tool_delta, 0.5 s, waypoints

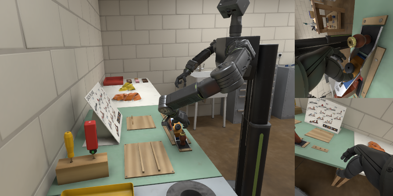R 253 330 1493, -2 93 -38, -100 0 6, 32, tips 12 17 104, 20 62 105, 5 62 106, -8 34 56, -18 34 49. L 153 424 963, -9 72 69, -98 -18 6, 46, tips 15 -10 104, 20 -69 105, 5 -68 105, -9 -34 51, -19 -33 47. Base. Camera 1357, -1 27 96, 100 3 0

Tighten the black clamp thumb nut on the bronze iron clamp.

R500500500500500500501t499500500i500500500m500500500r500500500l500500499 L498505467500526468498t498499500i500501500m501500500r500500503l501500502 B500500500
